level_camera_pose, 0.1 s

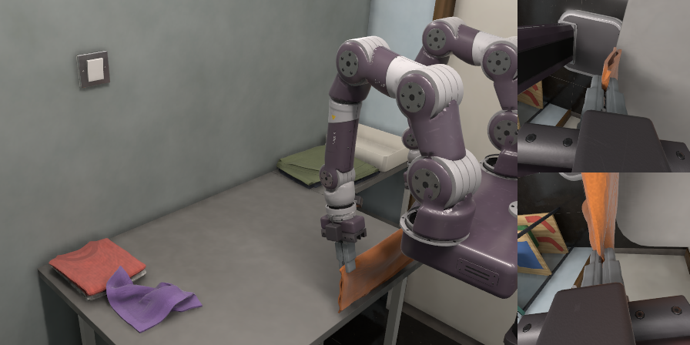R 499 744 1337, 27 95 -14, -69 30 67, 5. L 228 746 1067, 16 97 -20, -70 26 67, 7. Base. Camera 1667, 1 43 90, 100 -2 0
R625686584527595486431530567005 L557686517516597480430526567007 B500500500

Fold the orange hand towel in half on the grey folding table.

R625686584537593494432531566000 L557687517517596480430526567008
